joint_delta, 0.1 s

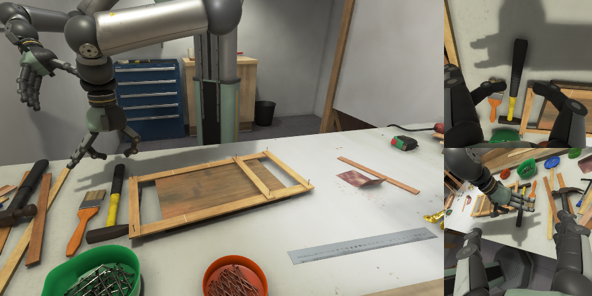R joints 31 41 -36 92 -64 5 150, 544 -93 241, 14 80 -58, 82 -42 -39, 126, tips 0 -75 145, 23 74 147, 0 74 147, -23 74 147. L joints 48 18 -62 67 -80 -40 88, 537 101 76, 1 -3 -100, -81 59 -3, 41, tips 0 33 130, 23 -98 133, 0 -26 130, -23 -98 133. Torso joints 871. Camera 838 638 371, -75 -48 -44, -54 84 -1

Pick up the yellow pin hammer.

R500500501502500500501500 L527480450452524525459498t500498499i500496496m500499500r500496496
